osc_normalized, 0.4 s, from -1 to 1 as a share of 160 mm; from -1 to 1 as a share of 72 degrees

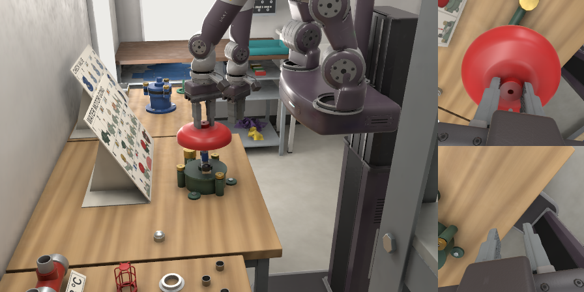R 286 -126 993, 0 0 -100, -69 -73 0, 34. L 409 78 1066, 0 0 -100, -92 -39 0, 31. Base. Camera 487 1242 1545, -9 -90 -43, -99 11 -1

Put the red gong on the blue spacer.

[-0.001, 0.003, 0.001, 0.000, 0.000, 0.000, 0.27, -0.004, -0.012, -0.034, 0.000, 0.000, 0.000, 0.97, 0.000, 0.000, 0.000]
